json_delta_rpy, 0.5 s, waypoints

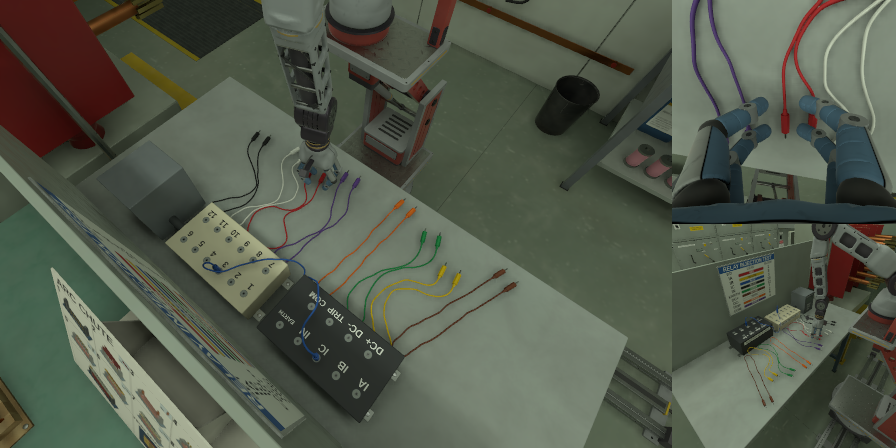R 463 122 36, 0 0 -100, 30 -96 0, 33, tips 18 -25 147, 18 25 147, -18 23 147, -18 -24 147. Base. Camera 862 500 830, -36 -28 -89, -64 77 1

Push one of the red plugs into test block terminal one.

{"arm": {"position": {"x": 0.4, "y": 0.1, "z": -27.2}, "rotation": {"roll": 0.1, "pitch": 0.0, "yaw": 0.0}, "grip": 0.13, "thumb": {"thumb_x": 0.0, "thumb_y": 8.6, "thumb_z": -2.2}, "index": {"index_x": 0.0, "index_y": -11.4, "index_z": -2.5}, "middle": {"middle_x": 0.0, "middle_y": -10.1, "middle_z": -2.4}, "ring": {"ring_x": 0.0, "ring_y": 9.4, "ring_z": -2.2}}}
